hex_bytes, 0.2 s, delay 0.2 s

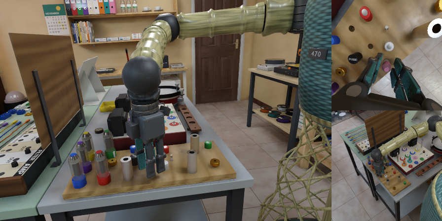R -56 306 455, 0 100 1, 57 0 -82, 32. Base. Camera 361, -2 33 94, 100 6 0

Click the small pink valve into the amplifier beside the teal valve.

8027FB80B800800800B78800800800
